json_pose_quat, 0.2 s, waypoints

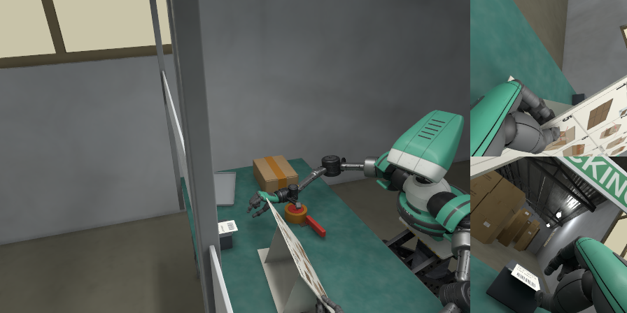R 801 -197 118, 78 13 -61, 60 10 80, 14, tips 15 26 124, 15 67 126, 7 43 74, -10 40 66, -22 39 60. L 719 327 130, 8 -99 9, -88 -3 47, 0, tips 15 -37 125, 20 -50 125, 4 -50 125, -12 -49 121, -28 -49 109. Base. Camera 1107 994 1021, -18 -88 -45, -97 22 -5
{"right": {"position": [0.801, -0.197, 0.118], "rotation": [0.286, 0.581, 0.683, 0.339], "gripper": 0.014, "thumb": [0.015, 0.026, 0.124], "index": [0.015, 0.067, 0.126], "middle": [0.007, 0.043, 0.074], "ring": [-0.010, 0.040, 0.066], "little": [-0.022, 0.039, 0.060]}, "left": {"position": [0.719, 0.327, 0.130], "rotation": [0.618, 0.590, -0.323, 0.407], "gripper": 0.000, "thumb": [0.015, -0.037, 0.125], "index": [0.020, -0.050, 0.125], "middle": [0.004, -0.050, 0.125], "ring": [-0.012, -0.049, 0.121], "little": [-0.028, -0.049, 0.109]}, "base": [0.000, 0.000, 0.000]}

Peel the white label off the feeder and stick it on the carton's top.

{"right": {"position": [0.831, -0.193, 0.094], "rotation": [0.287, 0.584, 0.680, 0.338], "thumb": [0.015, 0.027, 0.124], "middle": [0.006, 0.043, 0.074], "little": [-0.021, 0.039, 0.060]}, "left": {"position": [0.719, 0.327, 0.128], "rotation": [0.618, 0.591, -0.322, 0.405], "thumb": [0.014, -0.052, 0.119], "index": [0.020, -0.043, 0.122], "middle": [0.004, -0.048, 0.123], "ring": [-0.012, -0.047, 0.120], "little": [-0.027, -0.049, 0.109]}}
